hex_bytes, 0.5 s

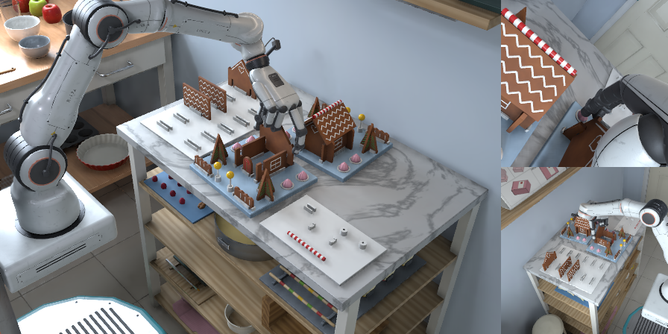R 83 935 1373, -8 99 -8, 71 0 -70, 126, tips 21 -6 177, 33 138 179, 9 146 178, -14 61 79, -31 60 72. Base. Camera 1031, 1 61 79, 100 -1 0

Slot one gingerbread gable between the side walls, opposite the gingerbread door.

80F80189D8008008002F7800800800800800800800800800800800800800800800800800800
